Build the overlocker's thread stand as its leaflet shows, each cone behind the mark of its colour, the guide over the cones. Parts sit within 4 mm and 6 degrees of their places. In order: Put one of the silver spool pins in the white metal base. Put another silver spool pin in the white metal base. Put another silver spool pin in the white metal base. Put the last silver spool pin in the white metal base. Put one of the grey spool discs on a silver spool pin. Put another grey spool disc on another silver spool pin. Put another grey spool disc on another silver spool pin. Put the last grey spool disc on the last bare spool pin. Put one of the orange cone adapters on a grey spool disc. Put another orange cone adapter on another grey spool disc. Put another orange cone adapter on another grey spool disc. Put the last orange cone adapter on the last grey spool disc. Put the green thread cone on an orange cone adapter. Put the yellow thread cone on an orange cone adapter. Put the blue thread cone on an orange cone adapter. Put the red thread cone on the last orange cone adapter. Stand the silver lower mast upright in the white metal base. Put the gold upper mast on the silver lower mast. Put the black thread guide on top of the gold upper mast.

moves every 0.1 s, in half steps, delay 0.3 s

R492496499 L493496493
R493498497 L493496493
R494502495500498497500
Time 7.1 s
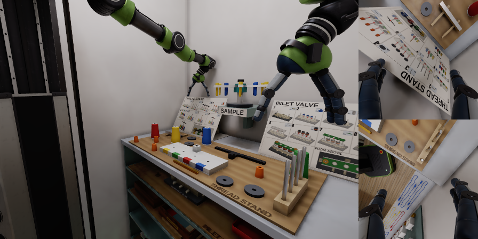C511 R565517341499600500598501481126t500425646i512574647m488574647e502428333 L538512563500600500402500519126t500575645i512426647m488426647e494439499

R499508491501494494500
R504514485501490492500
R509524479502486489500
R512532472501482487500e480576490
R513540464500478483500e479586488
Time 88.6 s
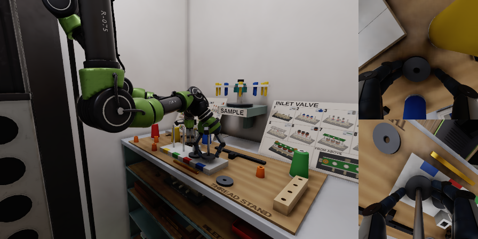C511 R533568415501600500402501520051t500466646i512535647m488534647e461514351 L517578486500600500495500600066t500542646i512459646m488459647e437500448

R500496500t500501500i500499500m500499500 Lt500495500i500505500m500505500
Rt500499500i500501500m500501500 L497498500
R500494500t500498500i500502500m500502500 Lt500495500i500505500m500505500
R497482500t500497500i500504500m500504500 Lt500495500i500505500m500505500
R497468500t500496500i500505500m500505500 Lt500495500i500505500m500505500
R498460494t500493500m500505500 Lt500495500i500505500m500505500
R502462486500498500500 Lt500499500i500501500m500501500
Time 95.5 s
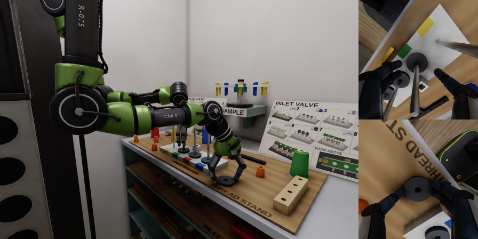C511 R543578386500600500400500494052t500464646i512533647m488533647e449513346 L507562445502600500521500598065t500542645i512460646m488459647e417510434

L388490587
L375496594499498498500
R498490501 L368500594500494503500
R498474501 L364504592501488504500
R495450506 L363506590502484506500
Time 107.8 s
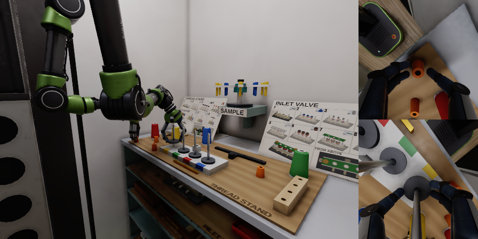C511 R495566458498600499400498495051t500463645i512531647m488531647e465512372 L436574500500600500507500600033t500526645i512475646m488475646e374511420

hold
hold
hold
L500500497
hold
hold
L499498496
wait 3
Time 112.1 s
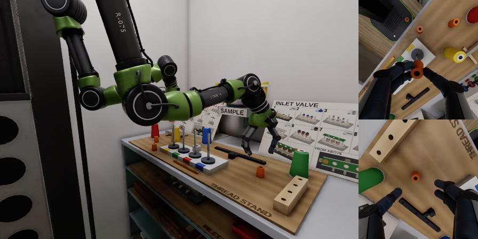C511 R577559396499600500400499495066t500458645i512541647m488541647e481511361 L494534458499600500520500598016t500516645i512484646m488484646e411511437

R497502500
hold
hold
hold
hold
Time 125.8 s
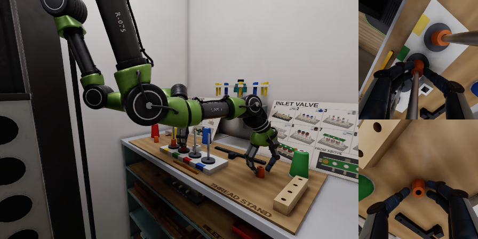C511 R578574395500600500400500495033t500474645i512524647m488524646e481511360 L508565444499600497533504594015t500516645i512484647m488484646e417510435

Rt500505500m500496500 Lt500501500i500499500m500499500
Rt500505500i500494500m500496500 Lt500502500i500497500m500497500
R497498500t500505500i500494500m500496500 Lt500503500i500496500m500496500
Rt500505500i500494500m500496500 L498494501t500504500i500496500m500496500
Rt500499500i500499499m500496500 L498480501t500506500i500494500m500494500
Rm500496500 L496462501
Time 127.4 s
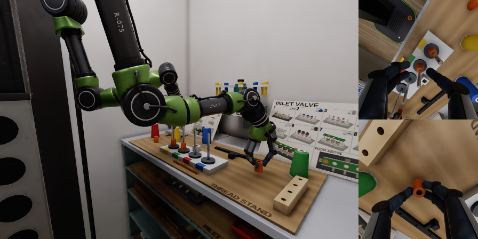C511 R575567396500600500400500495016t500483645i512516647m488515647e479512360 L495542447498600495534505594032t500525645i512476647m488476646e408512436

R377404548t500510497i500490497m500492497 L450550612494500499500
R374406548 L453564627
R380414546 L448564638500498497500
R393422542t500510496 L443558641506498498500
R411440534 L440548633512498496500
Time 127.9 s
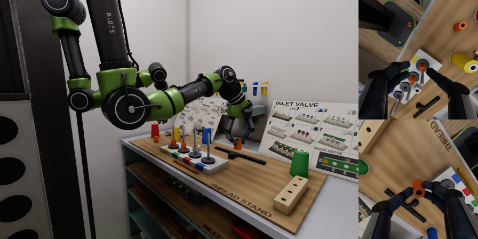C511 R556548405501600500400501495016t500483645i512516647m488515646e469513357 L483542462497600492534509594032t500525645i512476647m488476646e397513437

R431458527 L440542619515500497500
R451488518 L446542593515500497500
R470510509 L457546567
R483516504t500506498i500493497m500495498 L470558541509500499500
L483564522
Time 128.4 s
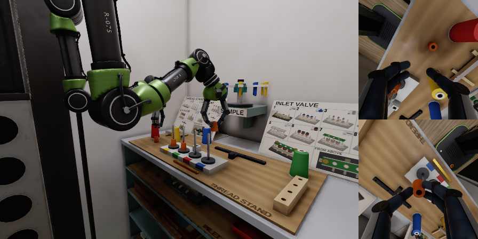C511 R536534413501600500400501495016t500483645i512516647m488515646e464514355 L473553489499600494533506594032t500525645i512476647m488476646e392514437

R497504500 L491550509
L497530502
hold
hold
hold
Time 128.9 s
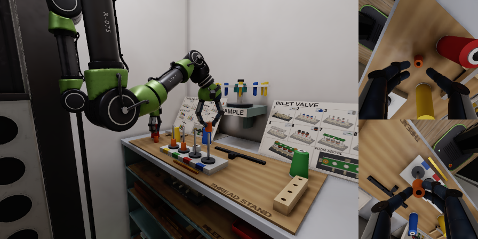C511 R533536415500600500400500495016t500482645i512516646m488515646e463514354 L467564498500600499533501594032t500525645i512476647m488476646e389514436

hold
hold
hold
R499500498 L500498497
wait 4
R500502497 L499510498
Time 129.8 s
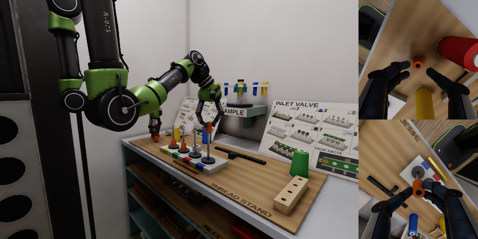C511 R533536415500600500400500495016t500482645i512516646m488515646e463514354 L467566498500600500533500594032t500525645i512476647m488476646e388514435

R502504499 L499522498
R502508499 L499532498
R500510500 L499536498
R499514498 L499534498
R499516498 L499528498
R499526498 L499518498
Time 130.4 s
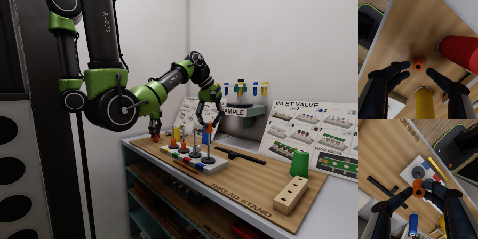C511 R533537415500600500400500495016t500482645i512516646m488515646e463514354 L467568498500600500533500594032t500525645i512476647m488476646e388514435

R499536498
R499552498
R499566498
R499574498498500501500
R499578498
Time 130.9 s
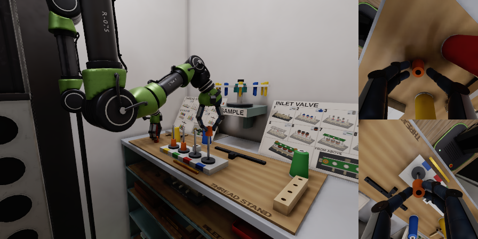C511 R533541415500600500400500495016t500482645i512516646m488515646e462514353 L468573498500600500533500594032t500525645i512476647m488476646e388514435

R499580498
R497578500498500501500
R497568500
R497554500
R499536498
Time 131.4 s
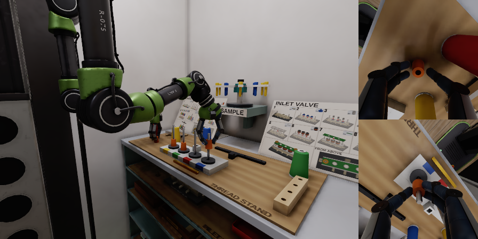C511 R533555415499600499400499495016t500482645i512516646m488515646e460514351 L468574498500600500533500594032t500525645i512476647m488476646e388514435

R499518498
hold
hold
hold
Rt500503499i500496498m500498499 L499500498t500496500i500505500m500504500
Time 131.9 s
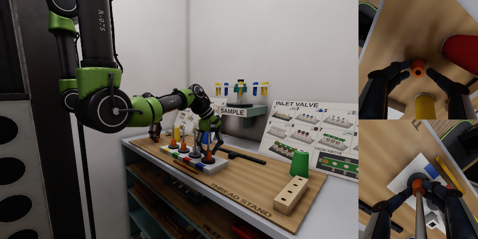C511 R533566415498600498400498495016t500482645i512516646m488515646e459514350 L468574498500600500533500594032t500525645i512476647m488476646e388514435

R499496498t500501500i500500501m500500501 L497502500
Rt500499500i500502500m500502500 Lt500496500i500505500m500504500
Rt500497500i500503500m500503500 Lt500496500i500505500m500504500
Rt500496499i500504499m500504499 Lt500496500i500505500m500504500
R499496498t500492500i500508500m500508500 Lt500496500i500505500m500504500
R499482498t500485500i500516500m500516500 Lt500498500i500505500m500504500
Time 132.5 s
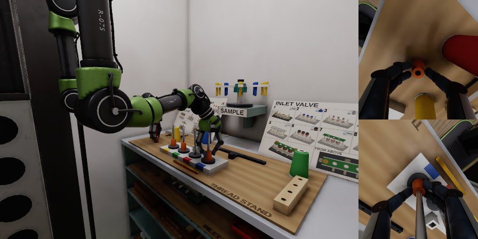C511 R533566415498600499400498495019t500481645i512517647m488517647e459514350 L467574498500600500533500594024t500521645i512481647m488479646e388514435

R499464498t500486500i500515500m500516500 Lt500501500i500500499m500504500
R499436498t500490500i500511500 Lt500499500i500502499m500500501
R502412496m500506500 L499496498t500494498i500504498m500502499
R510388490500504500500 L500482497t500490497i500507498m500504498
R520374480500508500500 L501464494t500491497
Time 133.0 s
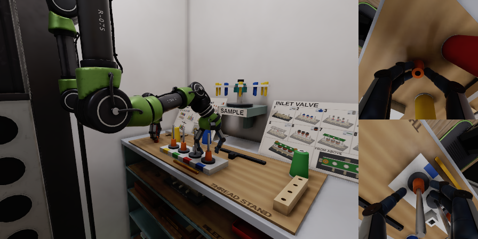C511 R533562415499600499400498495050t500466645i512532647m488532646e459514350 L467574498500600500533500594019t500520646i512484647m488484647e388514435

R535378473500510500500 L511440485t500493498m500505498
R548392468500512500500 L522420472
R564416466499512498500 L537400456
R580436467498510497500 L550388440501500502500
R603458468497508495500 L563382426t500492497i500508498m500506498
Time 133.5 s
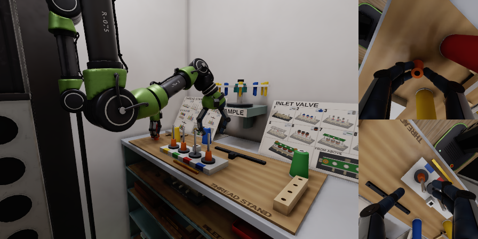C511 R537541412499600499400499499056t500463645i512535647m488536646e462514353 L468568497500600500533500594016t500517645i512484647m488483646e388514435

R624476471497506495500 L570384416t500491497m500507498
R641494471498504494500 L576394404t500490496i500509497
R652506472498502494500 L582406397
R655514473498502494500 L587422388m500507497
R658520473 L591436383m500508497
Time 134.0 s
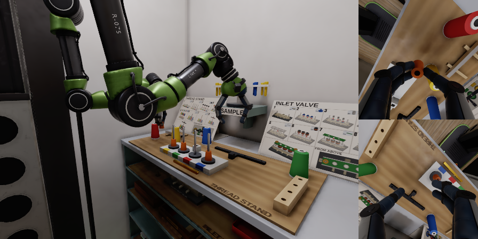C511 R556530406500600498400501505056t500463645i512536647m488536646e473513361 L479547484500600501534499594016t500517645i512484647m488484646e394514438

R657522472500502497500 L594452377
R657524472502502499500 L594466374
R647530471503502500500 L596476373t500493498i500508497m500506498
R632536475506502501500 L596482373t500494498i500507497m500505498
R604544477506502501500 L592486381
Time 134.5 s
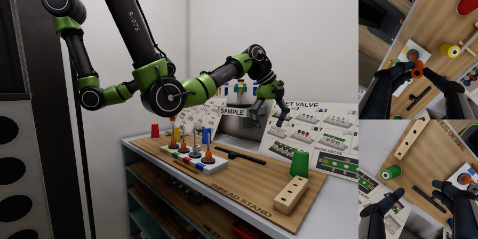C511 R587534400502600497400502506056t500463645i512536647m488536646e492507367 L496533462500600501533499594016t500517645i512484647m488484646e409512438

R576552483 L585492388499500498500i500507498
R545560490503500500500 L569500407
R522564497 L552510428t500492497
R507548500 L532524452t500491497i500508497m500506498
L517534473t500493497
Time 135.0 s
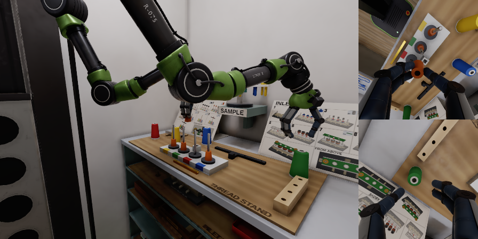C511 R610542394500600499400500507056t500463645i512536647m488536646e510499369 L515530437499600501533499594016t500517645i512484647m488484646e427506432

L506528488t500494498i500507497m500505498
Li500507498
L499506498i500506498
hold
hold
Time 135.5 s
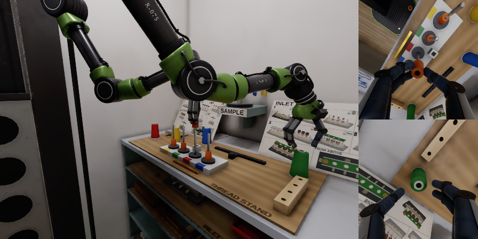C511 R612550394500600500400500507056t500463645i512536647m488536646e512497369 L521535429500600501533500594016t500517645i512485647m488484646e433503428

hold
hold
hold
R497496502 L494498502
hold
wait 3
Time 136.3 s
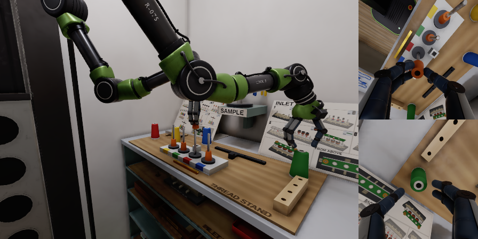C511 R612550394500600500400500507056t500463645i512536647m488536646e512497369 L521536429500600500533500594016t500517645i512484647m488484646e433503428

R496512501 L500500503499500506500
R496526501 L498502504497500510500
R496542501 L499506506
R496548501 L498510504
R496544501 L498514501
R496536501 L497516500
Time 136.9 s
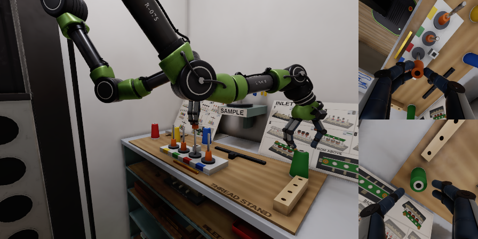C511 R612551394500600500400500507056t500463645i512536647m488536646e512497369 L521536429498600500533501594016t500517645i512484647m488484646e434503428

L497524500
R497510500 L497534500
L497550500500500500500
L497566500
L496576501
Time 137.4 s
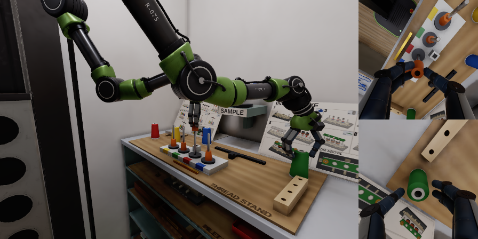C511 R612560394500600500400500507056t500463645i512536647m488536646e512497369 L521539430496600499533502594016t500517645i512484647m488484646e434502428

L496580501
L496580501
L496578501
L497568500
L497556500
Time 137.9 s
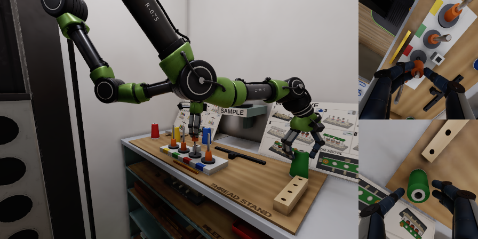C511 R612560394500600500400500507056t500463645i512536647m488536646e512497369 L521552430495600499533502594016t500517645i512484647m488484646e432503428

L497534500
hold
hold
hold
hold
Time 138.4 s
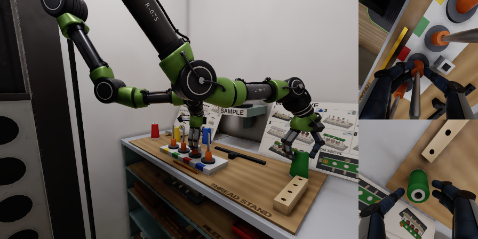C511 R612560394500600500400500507056t500463645i512536647m488536646e512497369 L521565430495600499533502594016t500517645i512484647m488484646e432503429

R497498500t500504500i500496500m500496500 Lt500495499i500505498m500503499
Rt500505500i500495500m500495500 Lt500498500i500502500m500501500
R497500500i500495500 Lt500501500i500499500m500499500
Rt500505500i500495500m500495500 Lt500502500i500498500m500498500
R497498500t500505500i500495500m500495500 Lt500503500i500497500m500497500
Rt500505500i500495500m500495500 L498494501t500504500i500496500m500496500
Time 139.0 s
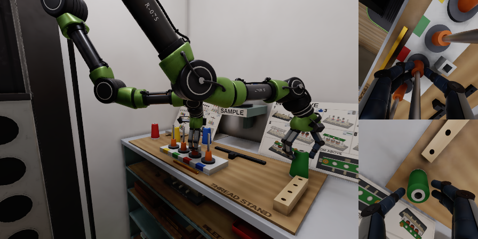C511 R612560394500600500400500507051t500466645i512533647m488534646e512497369 L521565430495600499533502594017t500518645i512484647m488484646e432503429

Rt500499500i500495500m500495500 L498480501t500512500i500487500m500488500
Rt500499500i500498500m500495500 L497460502t500516500i500483500m500484501
Rt500504499i500497499m500498499 L492434503
R497494500t500513497i500494498m500495498 L487412507
R493482500t500517495i500491497m500492497 L474398516498500501500m500496500
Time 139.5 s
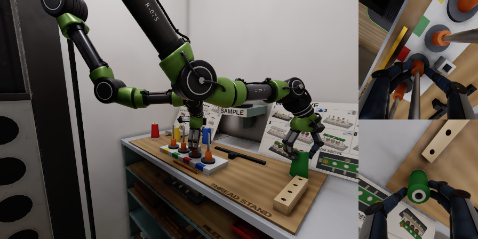C511 R612561394500600500400500507040t500471645i512527647m488527647e512497369 L521565430495600499533502594028t500524646i512479647m488478646e432503429

R488466504t500515496i500490498m500491498 L463392527
R471454511500498500500i500488497m500489497 L447398546497500500500
R449448522501496502500 L437410560496500498500
R418444534501494502500t500514496i500487496m500487497 L434430576495502496500
R390442546501490502500 L433448589495502493500
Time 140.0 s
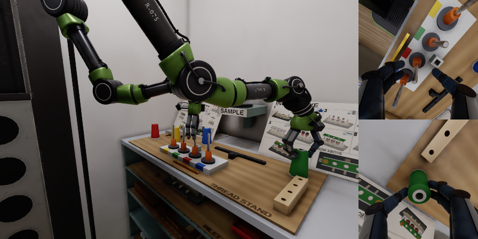C511 R612559394500600500400500507037t500473644i512527646m488527646e511498369 L518549432496600499533503594055t500537645i512465647m488465647e430505430

R370440556503488500500 L440470609496504491500
R359440564503486500500t500515496 L449488628499504488500
R352440569503486500500 L457504643501506487500
R349442571501486502500 L464514653502508486500
R349444571500486500500 L468516655503510490500
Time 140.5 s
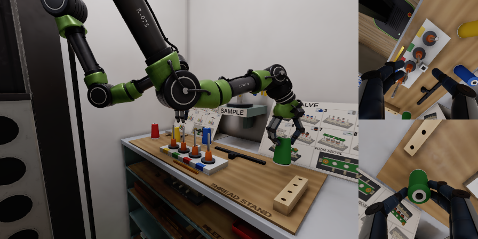C511 R597549401500600501400500503036t500473645i512526646m488527646e500504368 L507535447499600495534505594055t500537645i512464647m488464647e420509435

R349446571500486497500 L472514653507510495500
R350448573500486497500 L472514636507510503500
R350448573500486497500 L475516616509510506500
R347448572499484498500 L478526587509508509500
R347448572499484498500 L484538560506506508500
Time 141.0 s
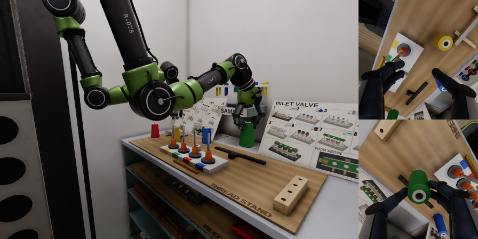C511 R568537416501600502400501493036t500473645i512526646m488527646e483510367 L501537476506600495540502592055t500537645i512464647m488464647e412511442

R347448568497482500500 L488554535505504507500
R347448565498482501500 L491562519
R351452560498482504500 L495550506
R360458556498482504500 L497530502
R380468546499484506500
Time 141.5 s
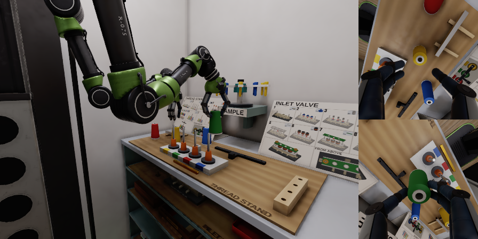C511 R539527431503600501402504482036t500473645i512526646m488527646e473512366 L498543494501600499545501590055t500537645i512464647m488464647e413510446

R404480534499488506500
R433500523499492506500
R456516514498494504500
R476518507
hold
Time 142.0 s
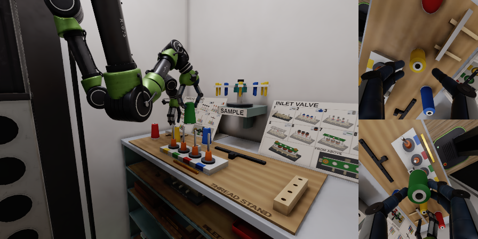C511 R513520442502600500404502471036t500473645i512526646m488527646e468512370 L497550496500600500545500589055t500537645i512464647m488464647e411511446

hold
hold
hold
hold
hold
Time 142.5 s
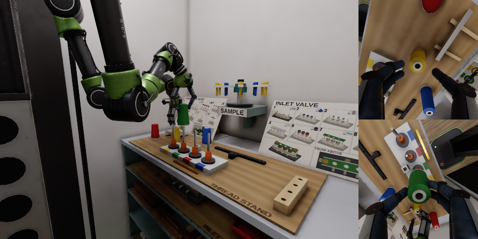C511 R508522444500600499405500469036t500473645i512526646m488527646e467512369 L497550496500600500545500589055t500537645i512464647m488464647e411511446

R499500496 L500498497
hold
hold
R500500497
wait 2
R499498498
L498502497
R497500500 L499514496
R498502501 L499528496
R498508501 L499542496
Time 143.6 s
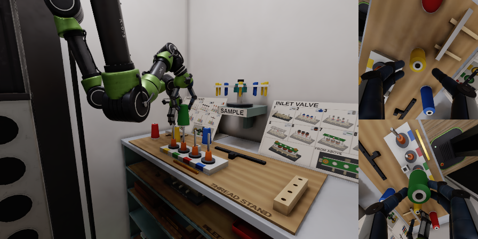C511 R508523444500600499405500469036t500473645i512526646m488527646e467512369 L497550495500600500545500589055t500537645i512464647m488464647e411511446

R499510498 L498548497
R499514498 L498546497
R499516498 L499538498
R499524498 L499524498500500500500
R499534498
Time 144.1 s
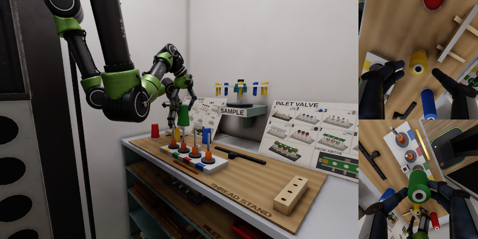C511 R508524444500600499405500469036t500473645i512526646m488527646e467512369 L497555495500600500545500589055t500537645i512464647m488464647e411511445

R499550498
R499564498501500502500
R498574497
R499580498
R498580497
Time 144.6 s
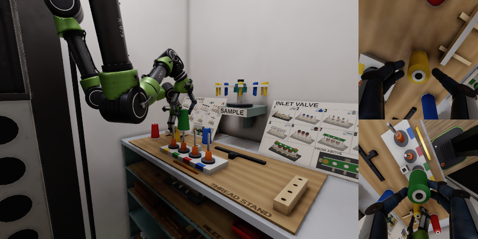C511 R508529444500600499405500469036t500473645i512526646m488527646e466513366 L497560495500600500545500589055t500537645i512464647m488464647e410511445

R499578498
R499568498
R499556498
R499534498
hold
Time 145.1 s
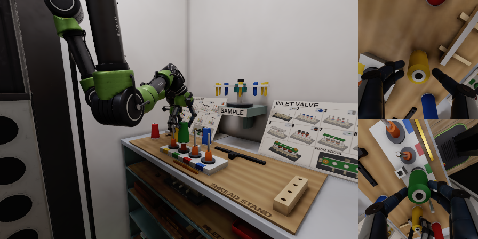C511 R508545444499600499405499469036t500473645i512526646m488527646e464513361 L497560495500600500545500589055t500537645i512464647m488464647e410511445

R499504498
hold
hold
Rt500511498i500490498m500490498 L499500498t500496500i500505500m500505500
Rt500504499i500497499m500497499 L498502501t500495500
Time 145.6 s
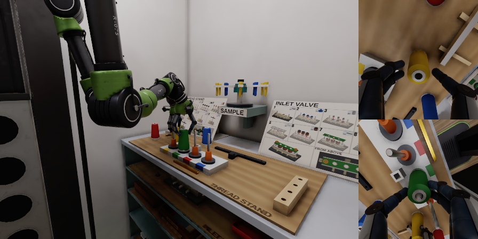C511 R508552444499600500405499469036t500473645i512526646m488527646e464513359 L497560495500600500545500589055t500537645i512464647m488464647e410511445

R499496498t500499500i500501500m500501500 Lt500495500i500506500m500505500
Rt500498500i500502500m500502500 Lt500495500i500506500m500506500
Rt500497500i500503500m500503500 Lt500495500i500506500m500506500
R499496498t500496500i500504500m500504500 L499498498t500495500i500506500m500506500
R499484498t500493500i500507500m500507500 Lt500495500i500506500m500506500
R499470498i500506500 Lt500497499i500503499m500503499
